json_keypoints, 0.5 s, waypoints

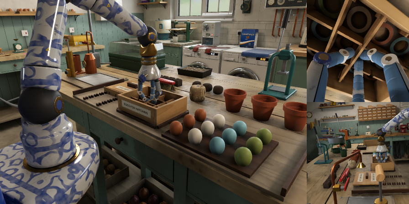R 441 -141 66, -1 -4 -100, 31 95 -4, 10, tips 0 -16 146, 8 7 145, -10 7 146. Base. Camera -300 -538 386, 83 43 -36, 46 -89 -2
{"arm": {"points": [441.6, -136.9, 185.8, 436.4, -155.6, 66.5, 445.6, -127.2, 65.4], "thumb": [0.0, -15.6, 146.4], "index": [8.3, 7.0, 145.0], "middle": [-9.9, 7.3, 146.1]}, "base": [0.0, 0.0, 0.000]}

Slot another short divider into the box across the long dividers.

{"arm": {"points": [441.4, -136.8, 201.1, 435.6, -157.2, 81.8, 445.9, -125.5, 80.5], "thumb": [0.0, -15.2, 146.1], "index": [13.7, 8.2, 145.7], "middle": [-10.6, 7.3, 146.4]}, "base": [-0.1, -0.2, 0.000]}
